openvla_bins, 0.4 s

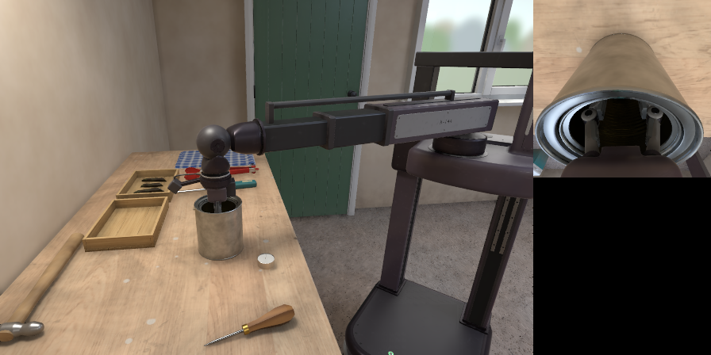R -112 107 755, 0 93 36, -18 -35 92, 34. Camera 1323, 0 -93 -37

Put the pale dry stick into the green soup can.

128 97 116 128 128 128 124
